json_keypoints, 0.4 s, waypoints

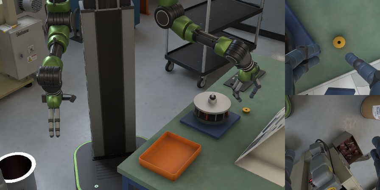R 398 -282 73, 27 -5 -96, 96 -9 27, 126, tips 0 -75 146, 12 74 147, -12 74 147. L 379 519 91, 1 1 -100, -8 100 0, 43, tips 0 31 145, 12 -29 147, -12 -29 146. Base. Camera 1739 -213 1084, -82 17 -55, 21 98 0
{"right": {"points": [365.5, -276.2, 188.9, 327.4, -275.7, 53.6, 467.6, -288.4, 93.1], "thumb": [0.0, -74.9, 145.6], "index": [11.5, 73.7, 146.7], "middle": [-11.5, 73.7, 146.7]}, "left": {"points": [378.4, 518.5, 210.6, 376.7, 550.5, 90.8, 381.8, 487.7, 90.5], "thumb": [0.0, 30.8, 145.4], "index": [11.5, -29.2, 146.5], "middle": [-11.5, -29.4, 146.2]}, "base": [0.0, 0.0, 0.000]}

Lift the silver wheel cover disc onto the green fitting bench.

{"right": {"points": [365.5, -276.6, 188.7, 327.5, -276.1, 53.5, 467.6, -288.8, 92.9], "index": [11.5, 73.6, 146.8], "middle": [-11.5, 73.6, 146.8]}, "left": {"points": [399.4, 378.8, 305.7, 405.4, 411.2, 185.8, 394.1, 346.3, 185.7], "thumb": [0.0, 32.3, 145.4], "index": [11.5, -30.9, 146.5], "middle": [-11.5, -30.9, 146.1]}, "base": [0.1, -0.1, 0.000]}
